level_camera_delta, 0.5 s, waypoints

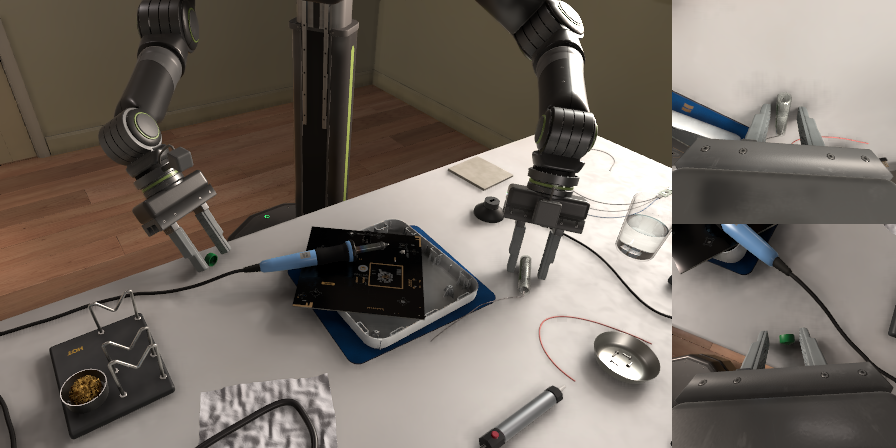R -177 497 570, 53 79 -32, -52 0 -85, 40. L 315 498 561, -12 93 -35, 94 0 -33, 35. Camera 1253, 2 60 80, 100 -3 0

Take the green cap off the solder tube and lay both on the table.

R487463508500500500500 L502464508500500500501
